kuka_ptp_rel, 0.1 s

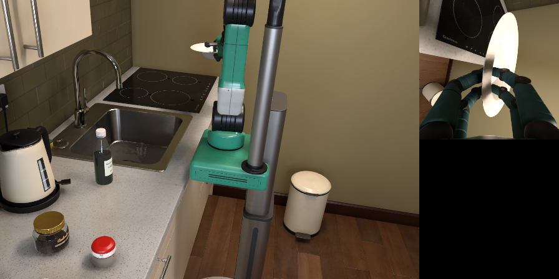R joints 82 -13 135 -100 -11 89, 166 -418 490, 29 -78 -56, 27 -49 83, 0, tips 19 -6 146, 18 7 146, -18 7 146, -18 -7 147. Torso joints 823. Camera -58 1290 953, 12 -88 -47, -98 -17 7

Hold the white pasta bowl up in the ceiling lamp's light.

PTP_REL {A1 0.98, A2 0.46, A3 0.12, A4 5.58, A5 4.36, A6 -3.22}
SET_torso({t1 6.5})
